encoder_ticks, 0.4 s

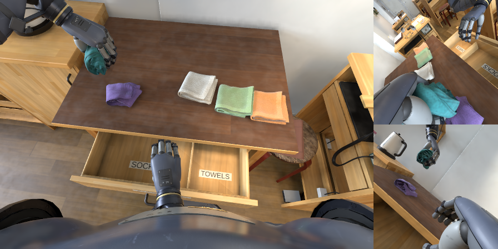R joints -1 11 -85 119 -70 -81 70, 289 80 858, 59 11 -80, 79 13 60, 50, tips 15 14 125, 21 79 125, 4 79 125, -13 80 122, -28 82 109. L joints 74 49 -68 74 113 -89 -78, 553 263 983, 0 0 -100, 21 98 0, 22, tips 15 -26 125, 21 -63 125, 4 -63 125, -13 -58 122, -28 -59 109. Torso joints 705. Base. Head 0 62. Camera 115 0 1397, 47 0 -88, 0 -100 0
2040,2178,1081,3398,1251,1124,2843,50,15,14,125,21,79,125,4,79,125,-13,80,122,-28,82,109,2890,2601,1276,2885,3334,1035,1162,22,15,-26,125,21,-63,125,4,-63,125,-13,-58,122,-28,-59,109,705,0,0,2048,2048,2753

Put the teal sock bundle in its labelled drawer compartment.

2130,2246,1164,3456,1452,1207,2781,51,15,13,125,21,80,125,4,79,125,-13,80,122,-28,82,109,2891,2600,1276,2885,3335,1035,1163,20,15,-28,124,21,-63,125,4,-63,125,-13,-57,121,-28,-60,109,704,0,0,2048,2048,2753
